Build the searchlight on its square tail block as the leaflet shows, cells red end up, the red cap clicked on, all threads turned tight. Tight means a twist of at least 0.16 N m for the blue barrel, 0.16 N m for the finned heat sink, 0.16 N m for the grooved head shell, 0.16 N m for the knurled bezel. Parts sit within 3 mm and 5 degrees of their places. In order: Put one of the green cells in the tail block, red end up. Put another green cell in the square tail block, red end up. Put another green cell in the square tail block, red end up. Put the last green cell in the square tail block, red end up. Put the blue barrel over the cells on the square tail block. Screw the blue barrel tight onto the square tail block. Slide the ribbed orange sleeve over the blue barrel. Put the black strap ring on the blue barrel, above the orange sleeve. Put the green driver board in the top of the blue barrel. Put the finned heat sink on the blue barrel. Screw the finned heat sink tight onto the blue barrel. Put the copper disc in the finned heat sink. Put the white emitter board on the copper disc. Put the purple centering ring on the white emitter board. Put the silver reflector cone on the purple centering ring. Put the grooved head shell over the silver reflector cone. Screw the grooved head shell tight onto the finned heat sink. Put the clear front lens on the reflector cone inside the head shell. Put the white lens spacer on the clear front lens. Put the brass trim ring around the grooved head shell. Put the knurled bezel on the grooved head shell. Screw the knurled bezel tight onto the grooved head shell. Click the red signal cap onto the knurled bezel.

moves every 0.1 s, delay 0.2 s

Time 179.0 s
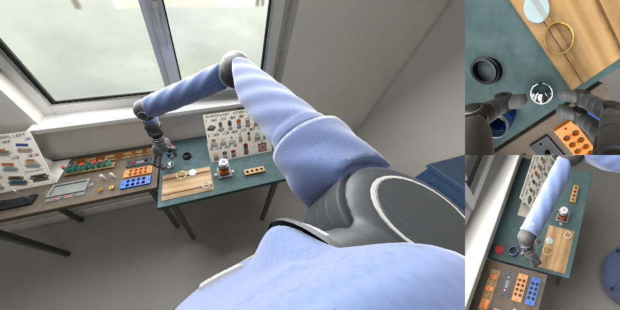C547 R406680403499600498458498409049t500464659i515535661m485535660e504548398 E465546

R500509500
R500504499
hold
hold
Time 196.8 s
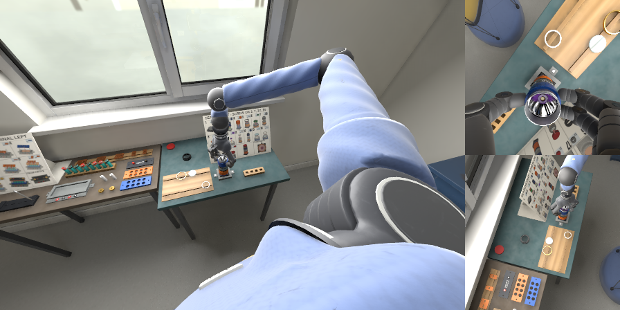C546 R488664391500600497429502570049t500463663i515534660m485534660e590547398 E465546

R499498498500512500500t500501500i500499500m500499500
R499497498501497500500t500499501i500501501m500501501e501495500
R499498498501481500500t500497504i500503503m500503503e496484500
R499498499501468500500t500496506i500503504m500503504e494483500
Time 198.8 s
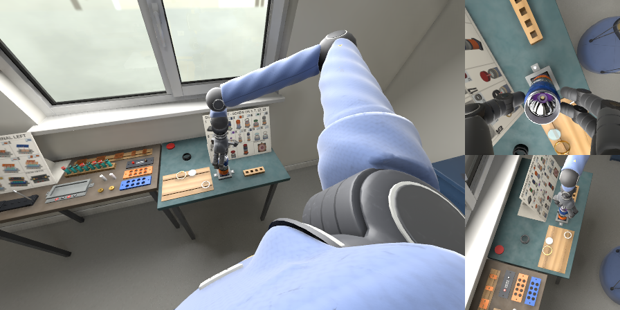C547 R489663391501600500484500401060t500458668i515541669m485540669e585534398 E465546

R500499499500452500500
R499499499500452500500
R499498499500452500500e501497500
R499498499500451500500
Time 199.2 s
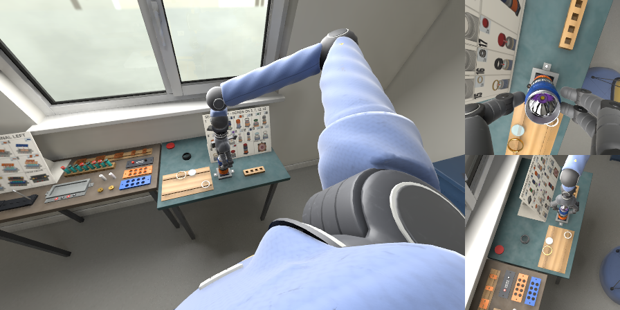C547 R489663391501600501551500414060t500458668i515541669m485540669e586534398 E465546

R499498498500451500500e501494499
R500500498500451500500
R500498499500452500500e502496499
R500497499500455500500
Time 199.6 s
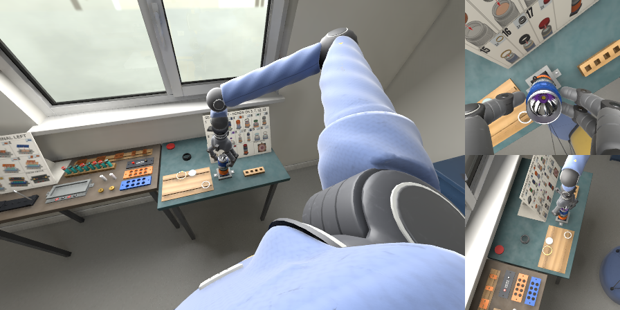C547 R488663391500600501595500468060t500458668i515541669m485540669e585533398 E465546

R500498499500464500500
R500500498500476500500t500504495i500495493m500495493
R500501499500489500500t500505493e499500500
R500502499i500495493m500496493
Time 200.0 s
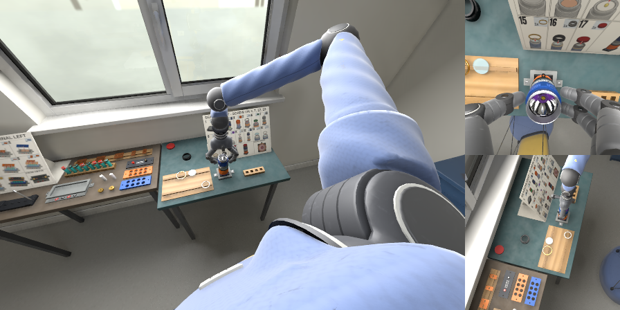C547 R488663391500600501595500530060t500458668i515541669m485540669e585531398 E465546

Rt500501498i500496497m500501501
R499498499500501500500t500499505i500500501m500499501
Rt500502505i500498501m500496500
R500498498t500507502i500495500m500493498
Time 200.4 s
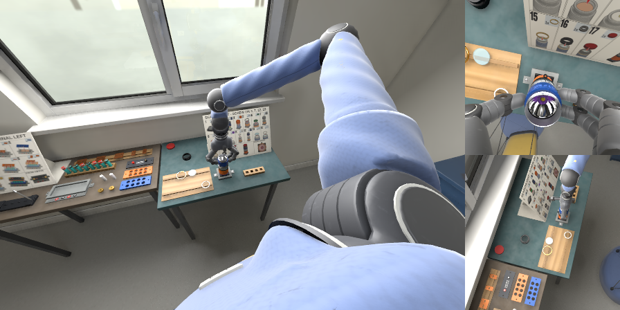C547 R488664391500600500592500539052t500462661i515535661m485536662e584531398 E465546

R500499498t500508499i500493498m500492497
Rt500508497i500492496m500491495
R500499499500504500500t500508495
R500499499500515500500m500493496
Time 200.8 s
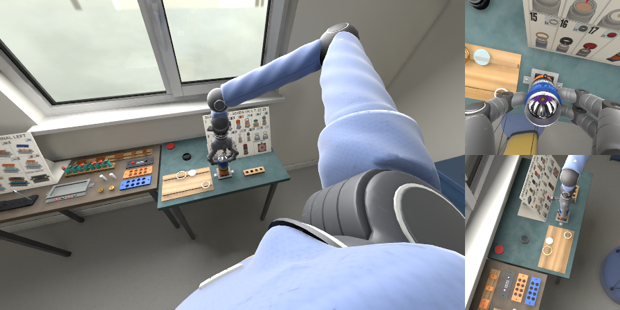C547 R488664391500600500592500539049t500463666i515534662m485535663e585531398 E465546

R500498499500528500500i500495497
R500497498500539499500e501503500
R499497499500545499500
R499497499500548500500
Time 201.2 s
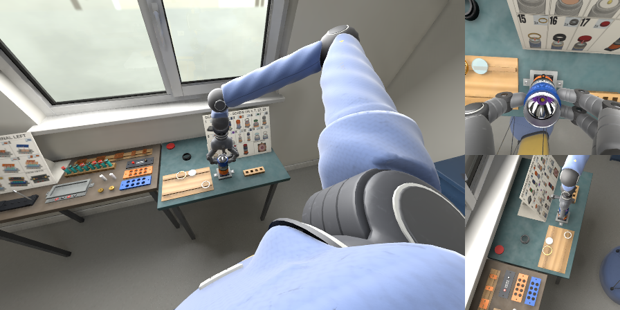C547 R488664391499600500598501518049t500462664i515533660m485534661e586533398 E465546

R500497499500549500500e504506500
R500497498500549500500
R500497498501549500500
R500498498500549500500e504505499
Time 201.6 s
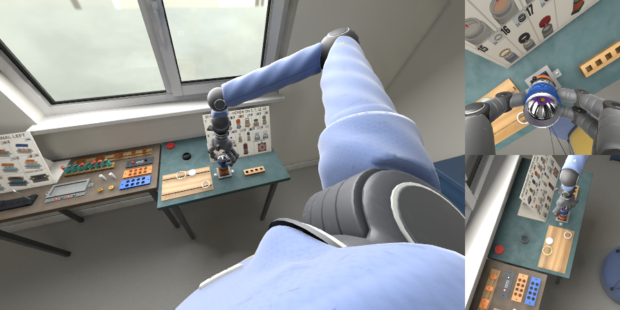C547 R489664391500600500588500453049t500462664i515533660m485534661e586534398 E465546

R500497499500548500500
R500497499500548500500
R500497499500549500500e503507500
R500498498500549500500
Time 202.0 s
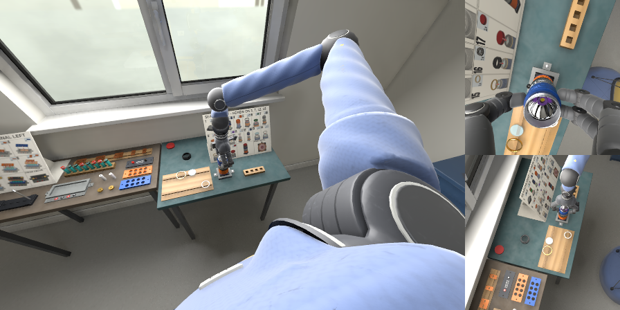C547 R489663391500600500536500407049t500462664i515533660m485534661e587535398 E465546

R499497498500549500500e502505500
R500497498500549500500
R499497498500549500500e503505500
R500498498500549500500
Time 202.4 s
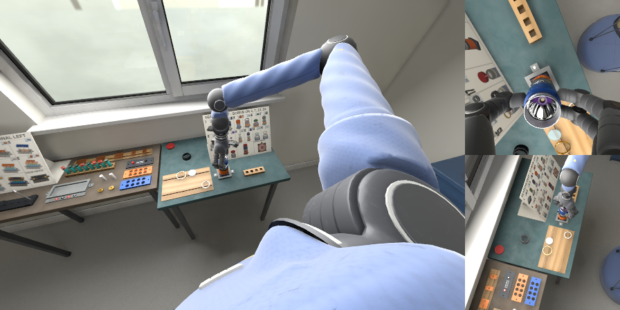C547 R489664391500600500466500406049t500462664i515533660m485534661e587538398 E465546

R499498498500548500500e503505500
R499497498500549500500
R499497499500548501500e504504499
R499497499500549501500
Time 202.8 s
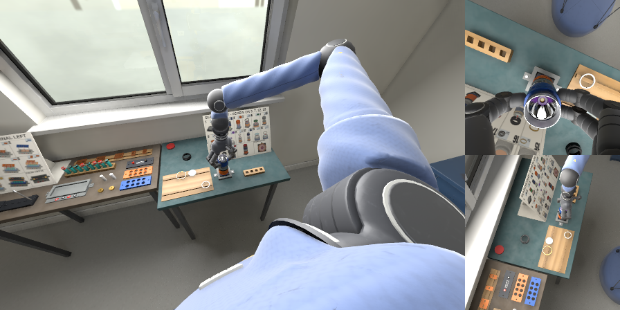C547 R489665391500600500413500451049t500462664i515533660m485534661e588541398 E465546

R500497498500549500500
R499497498500549500500e503507499
R498497499500549501500
R499497498500548501500e504503499
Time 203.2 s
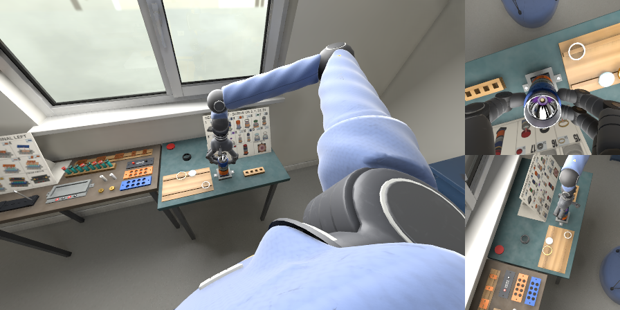C547 R489666391500600500402500519049t500462664i515533660m485534661e588543398 E465546

R500497499500547500500
R499497499500540500500
R499498498500530500500t500504500i500496499m500496499
R500495499501516500500t500502500i500499500m500498500
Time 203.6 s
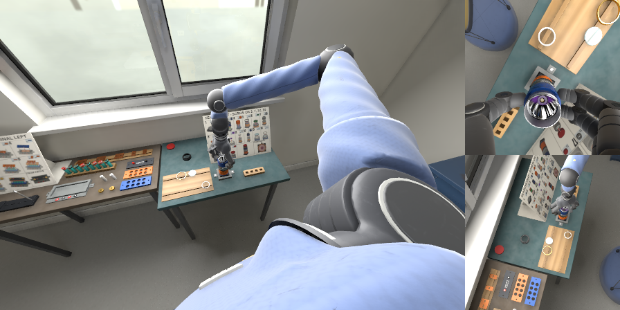C547 R488666391500600500437500578049t500462664i515533660m485534660e588545398 E465546

R500495499501503500500t500499500i500501500m500501500
R500495498500487501500t500499502i500502502m500502502e503496498
R500497498500474500500t500496505i500503504m500503504
R500498499500462500500t500495507i500504506m500502504
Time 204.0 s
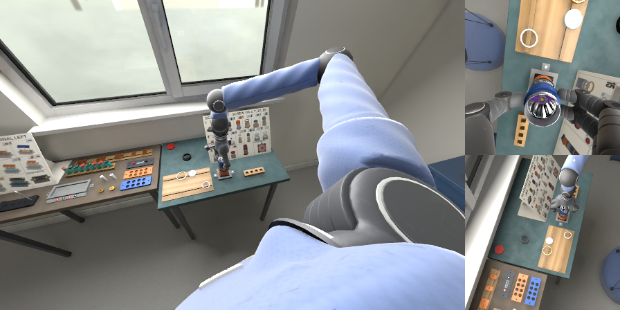C547 R488665391500600500461500592051t500461665i515534660m485535661e589546398 E465546

R500499499500455500500t500497504i500503505m500503505
R500499499500452500500t500499500i500503504m500503504e501497499
R501498498500451500500t500502497
R500498499500451500500t500502496e500495499
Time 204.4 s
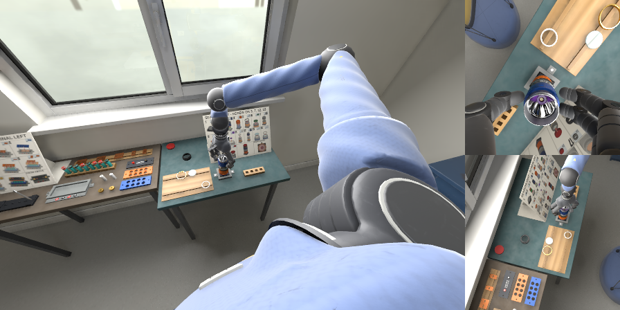C547 R488664391500600500422500562060t500456671i515538666m485539666e589544398 E465546

R500498499501451500500
R500499499501452500500
R500498499500452500500e500497500
R500498499500451499500
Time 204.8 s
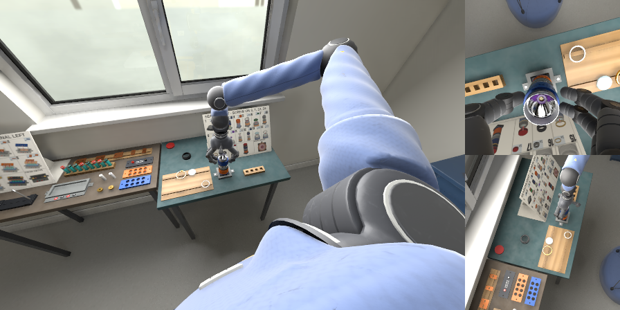C547 R488662391500600500400500496060t500458668i515540668m485541668e589540398 E465546

R499498499500451500500
R500500499500451500500e500496499
R500498500501451500500
R500498499501451500500
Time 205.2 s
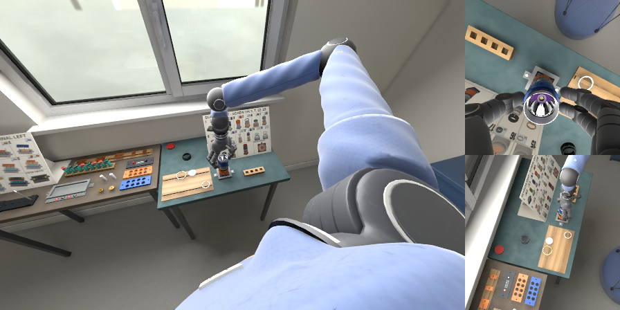C547 R489664391500600500427500432060t500458667i515540668m485541669e588540398 E465546

R500498499500452500500e500497500
R500499499500452500500
R499498499500452500500
R500499498500452500500e499496499
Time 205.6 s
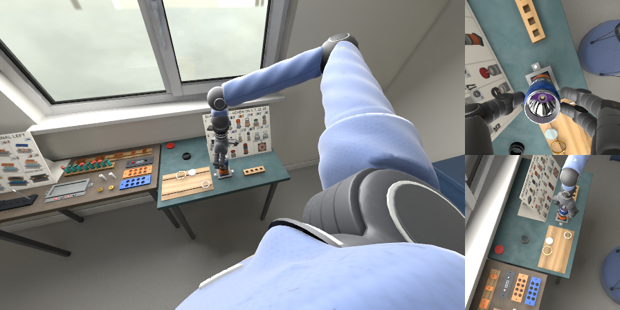C547 R489663391500600500489500401060t500458667i515540668m485541669e587537398 E465546

R500498499500451500500
R499498499501451500500
R499498499501451500500e499496500
R499499499500452500500
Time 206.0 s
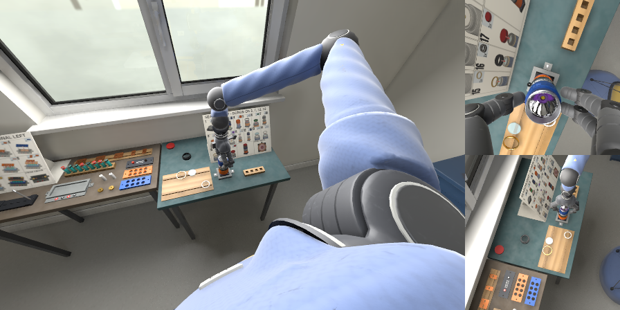C547 R489663391500600500556500417060t500458667i515540668m485541669e587535398 E465546

R500498499500452500500
R500499498500452500500e499495499
R500498498500452500500
R499498499500458500500
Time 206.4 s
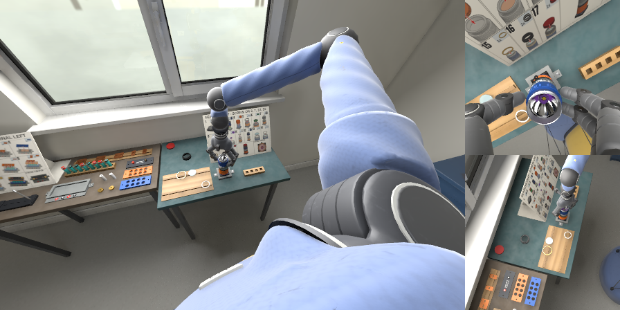C547 R488663392500600500597500474060t500458667i515540668m485541669e586533398 E465546

R500499499500468500500t500502498i500497496m500497496
R500500499500481500500t500505493i500495492m500494492
R500501499i500495493
R500500499501500500500i500495496m500501500
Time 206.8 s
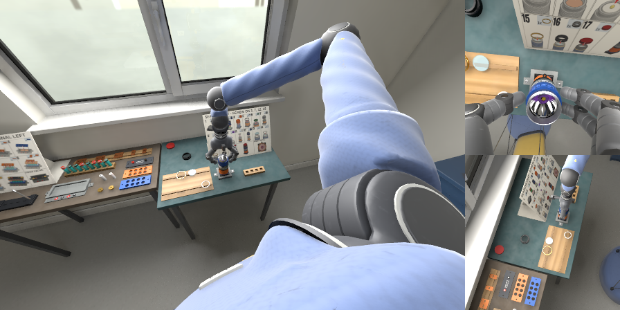C547 R488663391500600500594500533059t500459667i515539667m485540668e585531398 E465546

R499499498t500501502i500499500m500499500
R499498498t500502505i500498501m500496500
Rt500506504i500495500m500493498
R500499499500501500500t500507501i500493499m500492498
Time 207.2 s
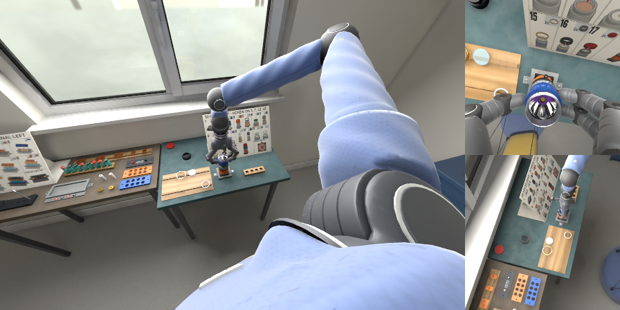C547 R488663391500600500592500539052t500462661i515535661m485537663e585531398 E465546

R500499499500510500500t500508498i500492496m500491495
R500499499500523500500t500508495m500492495e502503500
R500499499500536500500
R500499499500544499500t500509495i500494498e501504501
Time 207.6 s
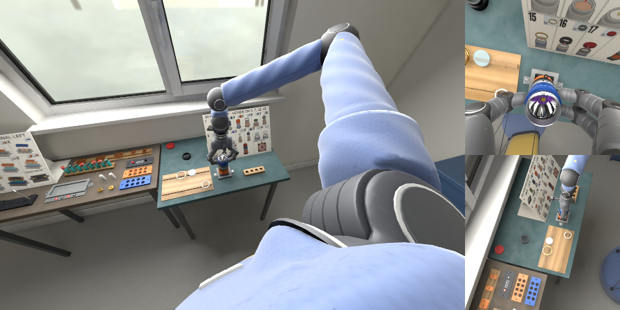C547 R488663391499600500594500534049t500463666i515534662m485535662e585531398 E465546

R500498498500548499500m500494498
R499497498500548500500e502505500
R499497498500549500500
R500498499500549500500
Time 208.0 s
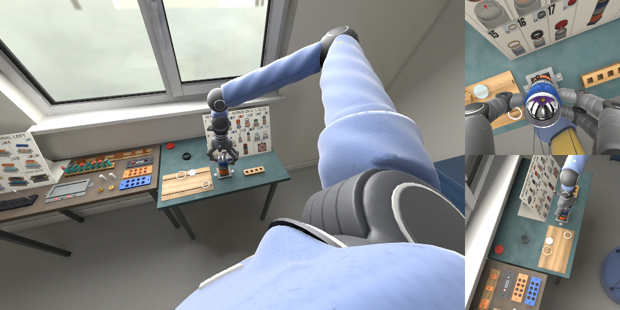C547 R489664391500600500597500476049t500463663i515533660m485534661e585533398 E465546

R500498499500549500500e504506500
R500497499500549500500
R499498498500549500500
R500498498500549500500e504505499
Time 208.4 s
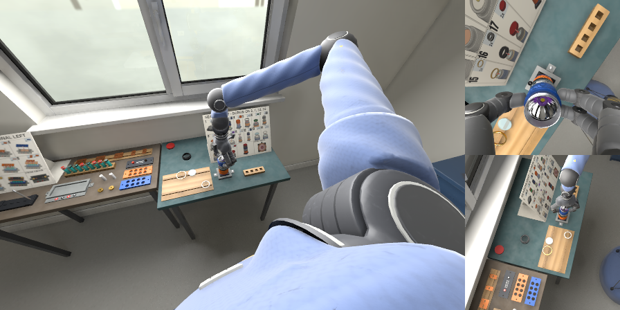C547 R489664391500600500558500418049t500463663i515533660m485535661e586536398 E465546

R500497498501549500500
R500498498500549500500
R499498499500548500500e504506500
R500498499500548500500i500495499
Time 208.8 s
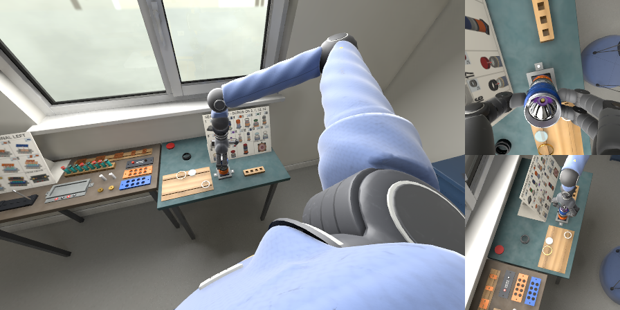C547 R489664391500600500490500400049t500463663i515533660m485535661e587537398 E465546

R499498498500549500500
R499498498500549500500e503505500
R499497499500549500500
R499498499500549500500
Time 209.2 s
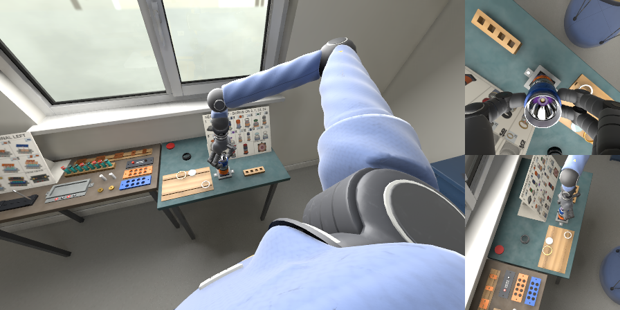C547 R489664391500600500428500431049t500463663i515533660m485535661e588540398 E465546

R500498498500549500500e504506499
R499498498500548500500
R498498499501549500500e502504500
R499498499500549500500
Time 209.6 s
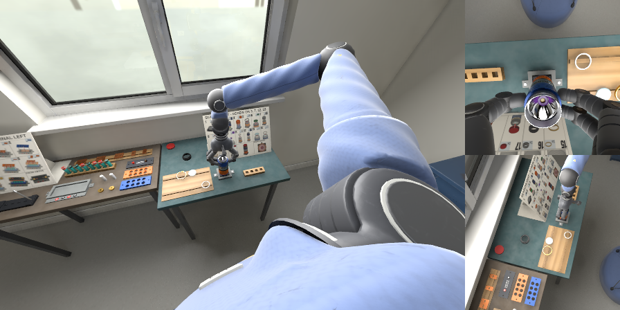C547 R489665391500600500400500495049t500463663i515534660m485535661e588542398 E465546

R499498499500548500500e504503500
R500498499500548500500
R499498498501544500500
R499498498500535500500t500509496i500495499m500495498
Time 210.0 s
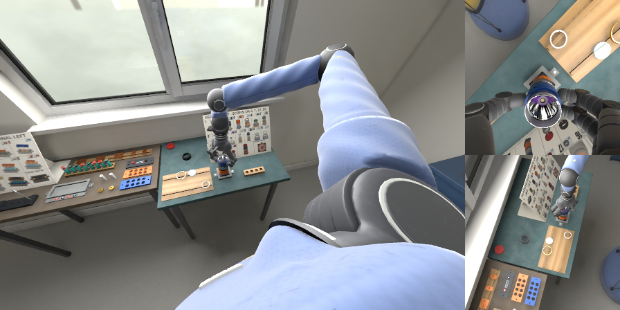C547 R489665391500600500421500561049t500463663i515533661m485535661e589544398 E465546

R500497499500521500500t500505498i500498500m500497500
R500495499t500500501i500500501m500500501
R500495498500493500500t500498503i500502500m500501503e502495499
R500496498500480500500t500498503i500503502m500502504
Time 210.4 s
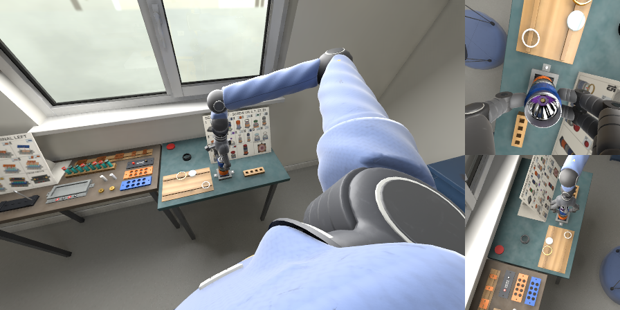C547 R488666391500600500460500592049t500463663i515534661m485535661e589547398 E465546

R500497499500467500500t500494506i500504504m500501504
R500498499500457500500t500497505i500504505m500502505
R500500499500452500500t500499502i500503505m500502503e500497500
R500499499500452500500t500501499i500502504m500502502
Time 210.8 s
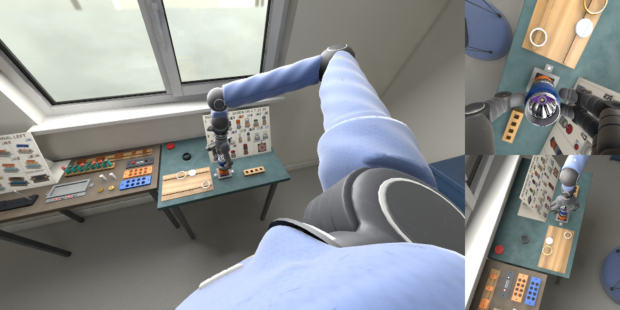C547 R488664391500600500439500579056t500459667i515537663m485538666e589544398 E465546

R500498499501452500500t500501497
R500499498501451500500t500501497e500497499
R500499498500451500500t500500499
R500498499500451500500
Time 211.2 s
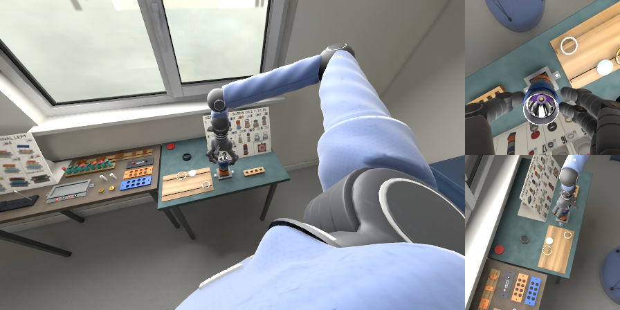C547 R489665391500600500402500521060t500458669i515541669m485540669e589544398 E465546

R500497500500452500500e500494500
R500498499500451500500t500501500
R499498499501451500500
R500500499501452500500e499498499
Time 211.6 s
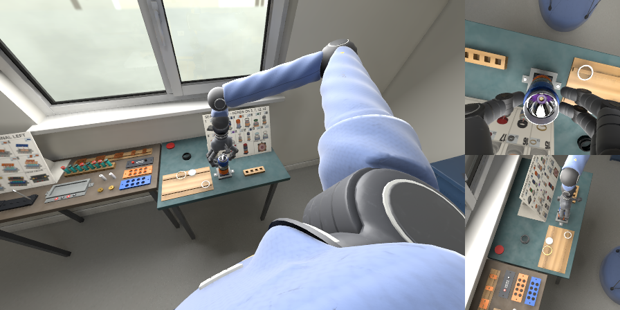C547 R489664391500600500412499452060t500458668i515541669m485540669e589541398 E465546

R500498500501452500500
R500498499500451500500
R500497499500451500500e499496500
R500499499500451499500
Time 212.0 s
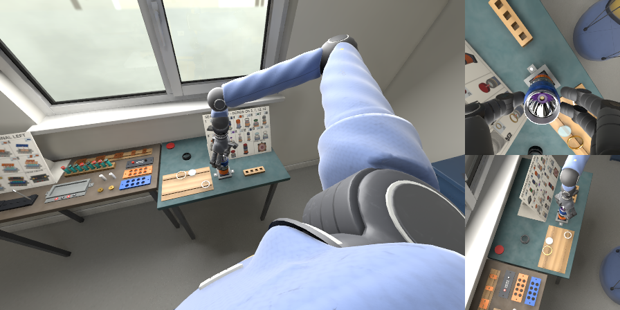C547 R489663391500600500465500407060t500458668i515541669m485540669e588538398 E465546

R499499499501452500500
R500500498500452500500e500497499
R500498499500451500500
R499497499500451500500
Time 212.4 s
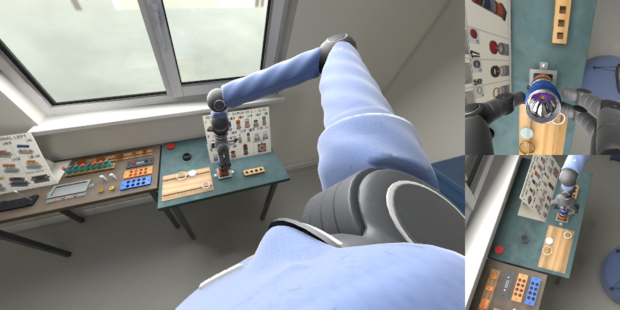C547 R489665391500600500534500406060t500458668i515541669m485540669e587538398 E465546

R499498499500452500500e499496500
R499499499500451500500
R499498499501451500500e499496500
R500499498500451500500
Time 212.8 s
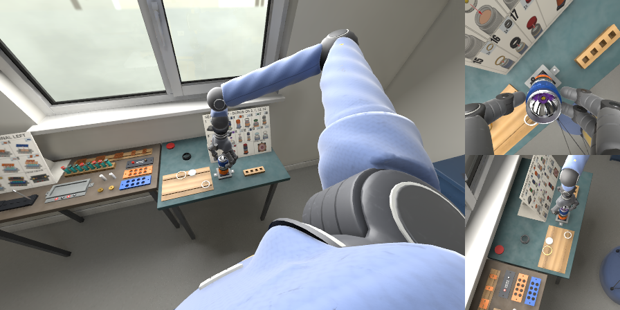C547 R488664391500600500587500451060t500458668i515541669m485540669e586534398 E465546

R500498498500456500500e500494499
R500499498500464500500
R499498499500476500500t500504495i500495493m500496493
R500500499500489500500t500504493
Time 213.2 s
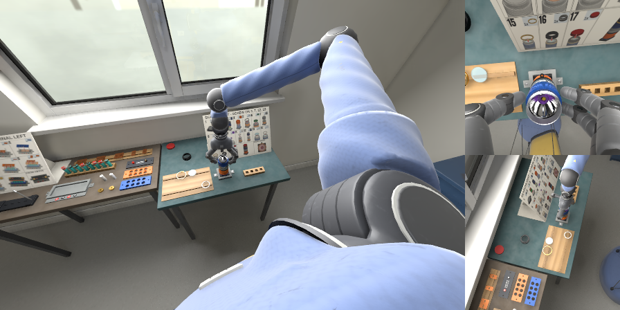C547 R488664391500600500598500518060t500458668i515541669m485540669e585532398 E465546

R500501499t500503494i500495493m500496493
Ri500495496m500502502
Rt500501504i500499501m500498501
Rt500503505i500497501m500495500
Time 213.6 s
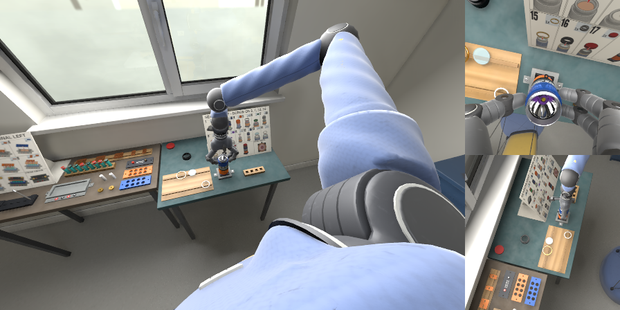C547 R488664391500600500592500539052t500462662i515536662m485537662e584531398 E465546

Rt500507503i500494500m500491497
Rt500507500
Rt500508496i500493496m500492495
R500500499500505500500t500508495
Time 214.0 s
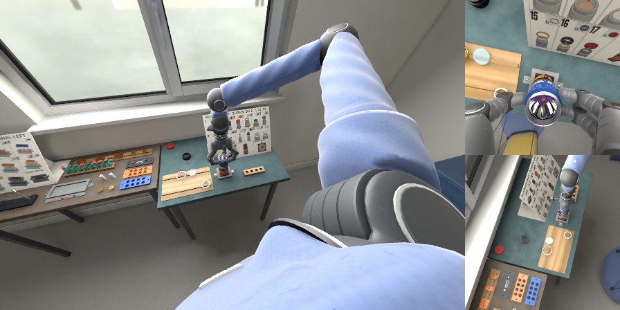C547 R488664391500600500592500539050t500463666i515535663m485536664e585531398 E465546

R500500499500516500500
R500498499500529500500
R500498499500541499500e501505501
R499498499500547499500
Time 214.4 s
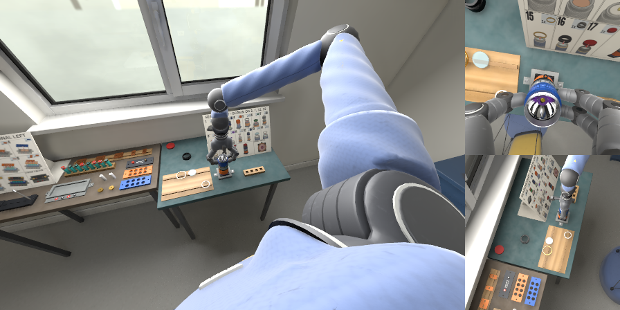C547 R488664391499600500595501530049t500463664i515534661m485535662e585532398 E465546

R499497498501550500500e501504500
R500498498501550500500
R500497499500550500500t500509497i500495499m500494498
R500498499499550500500e503506500
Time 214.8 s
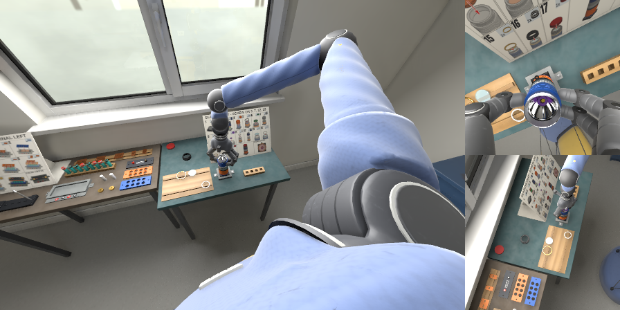C547 R488665391500600500594500467049t500463664i515533660m485534661e586535398 E465546

R500498498500550500500
R500498498500550500500
R500498498500550500500e503506499
R499498499500550500500
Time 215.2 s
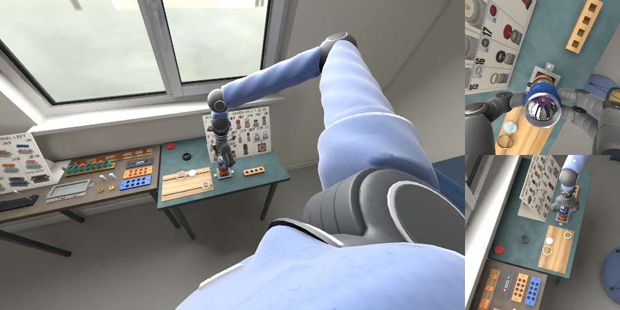C547 R488665391500600500548500412049t500463663i515534661m485535661e587537398 E465546

R499497498500549500500
R500498499500550500500e503506500
R500498499500550500500
R499498498500550500500e502505500
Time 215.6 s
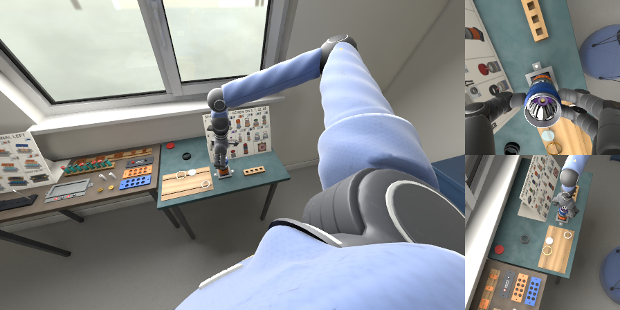C547 R489664391500600500478500402049t500463663i515534661m485535661e587538398 E465546

R499498498499546500500
R499498498500540500500
R499498499500532500500e503503500
R499498498500523500500t500510496i500495499m500495498
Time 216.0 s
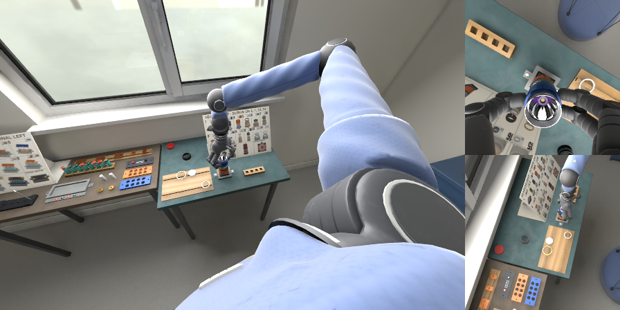C547 R489665391500600500420500440049t500463663i515534661m485535661e588540398 E465546

R499498498500518501500
R500498498500516501500
R500498499500516500500
R499498499500517500500
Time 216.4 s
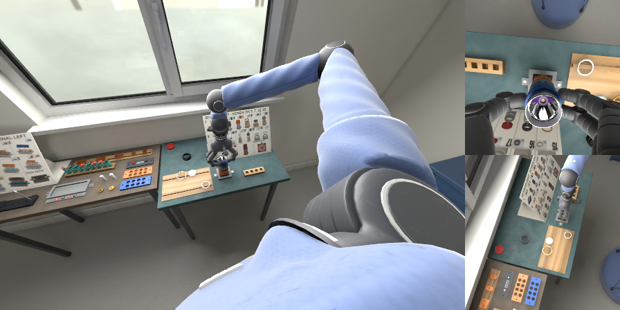C547 R488665391500600500403500474049t500464663i515534661m485535662e588542398 E465546

R499498499500517500500e502500499
R499498499500517500500
R499497499500514500500
R499498499500510500500
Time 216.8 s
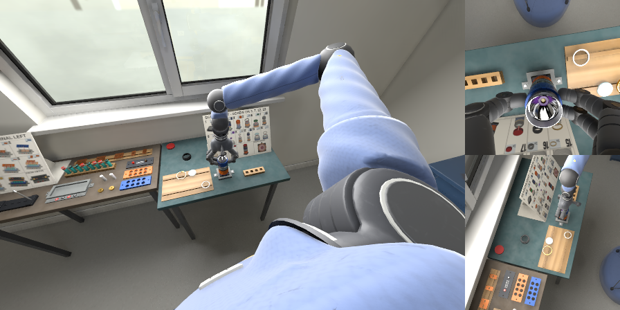C547 R489665391500600500400500498049t500464663i515534661m485536661e588542398 E465546

R500498499500507500500
R500498499500499500500
hold
hold
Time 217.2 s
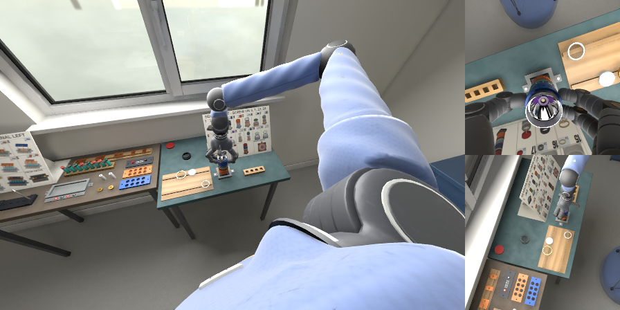C547 R489664391500600500401500513049t500464663i515534661m485536661e588542398 E465546

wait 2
Rt500505498i500496499m500496499
Rt500502500i500499500m500499500
Rt500499500i500501501m500501501
Rt500498504i500502504m500503504
Rt500497505i500501504m500501504
